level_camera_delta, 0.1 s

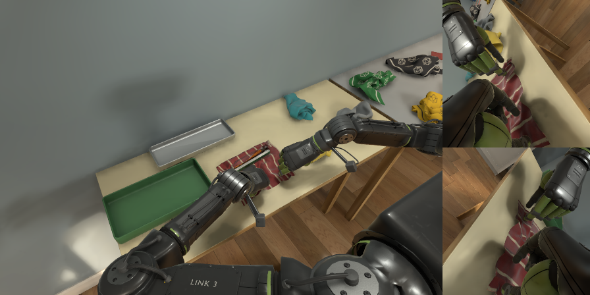R 206 704 539, -17 94 31, -90 -2 -44, 20, tips 15 23 124, 15 71 125, 7 44 74, -10 40 66, -21 39 60. L 77 706 459, -18 94 30, -83 2 -55, 19, tips 15 -23 124, 15 -70 126, 6 -44 74, -10 -40 66, -21 -39 60. Base. Camera 1515, -2 74 68, 100 2 0

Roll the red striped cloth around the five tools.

R500501498492500496500i500501500m500500500r501500500l500500500 L500500500493500495500i500500500m500500500r500500500l500500500 B500500500
